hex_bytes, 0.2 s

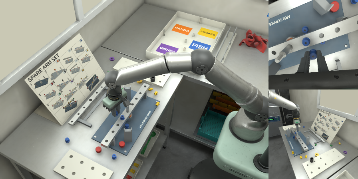R -85 987 771, 0 100 0, -69 0 -73, 16. Camera 1089, 0 73 68, 100 0 0

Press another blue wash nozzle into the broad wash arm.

9348D080B800800800FFB
